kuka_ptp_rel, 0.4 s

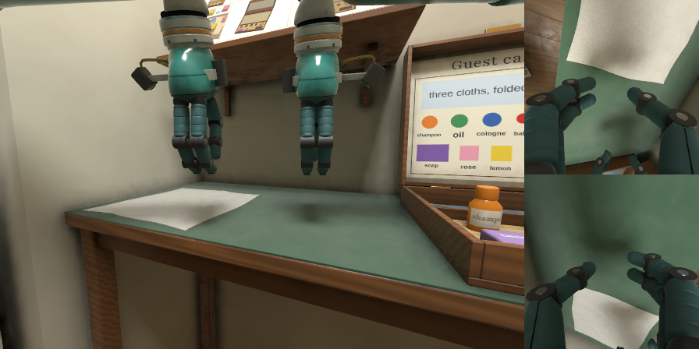R joints 125 56 -73 110 -95 95 93, 524 -83 101, 29 -8 -95, -93 19 -30, 38, tips 0 -28 146, 12 27 147, -12 27 147. L joints 119 60 -66 116 -97 91 75, 517 82 103, 34 -6 -94, 93 -12 34, 38, tips 0 28 145, 12 -27 146, -12 -27 147. Torso joints 333. Base. Head 0 7. Camera 181 0 116, 99 0 -12, 0 -100 0

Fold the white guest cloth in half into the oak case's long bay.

R: PTP_REL {A1 -0.06, A2 0.06, A3 0.00, A4 -0.05, A5 -0.02, A6 -0.06, A7 -0.11}
L: PTP_REL {A1 0.01, A2 -0.11, A3 -0.05, A4 -0.14, A5 -0.02, A6 0.00, A7 -0.04}
SET_base({forward -6.8, left 3.8, turn_left 4.51})
